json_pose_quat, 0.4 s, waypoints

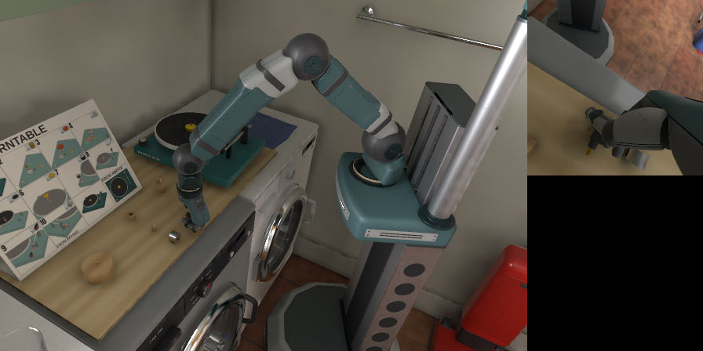R 572 89 895, 47 -38 -80, -63 50 -60, 0, tips 62 56 108, 20 47 121, 5 43 114. Base. Camera 427 886 1678, -5 -80 -60, -100 0 9
{"arm": {"position": [0.572, 0.089, 0.895], "rotation": [0.137, -0.412, 0.854, -0.286], "gripper": 0.000, "thumb": [0.062, 0.056, 0.108], "index": [0.020, 0.047, 0.121], "middle": [0.005, 0.043, 0.114]}, "base": [0.000, 0.000, 0.000]}

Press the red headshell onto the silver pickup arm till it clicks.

{"arm": {"position": [0.570, 0.087, 0.894], "rotation": [0.135, -0.411, 0.855, -0.286], "thumb": [0.057, 0.055, 0.111]}}
